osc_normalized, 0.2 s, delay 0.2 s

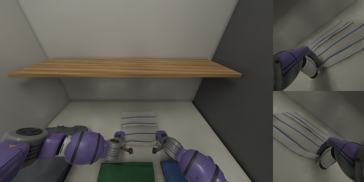R 407 -150 815, 7 0 -100, 100 2 7, 5, tips 17 43 119, 21 61 123, 4 65 124, -13 66 122. L 403 95 816, 7 0 -100, -100 -3 -7, 5, tips 17 -43 119, 20 -62 123, 4 -65 124, -13 -65 122. Base. Head 0 34. Camera 92 0 1452, 83 0 -56, 0 -100 0

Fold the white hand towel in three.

[-0.012, 0.001, 0.000, 0.000, 0.000, 0.000, 1.00, -0.002, 0.007, 0.001, 0.000, 0.000, 0.000, 0.000, -0.014, 0.004, 0.000, -0.011, 0.000, -0.013, 0.001, 0.000, 0.000, 0.000, 0.000, 1.00, 0.004, -0.010, 0.000, 0.000, 0.000, 0.000, 0.000, 0.000, 0.000, 0.000, 0.013, 0.000, 0.000, 0.000, 0.000, 0.000, 0.000]
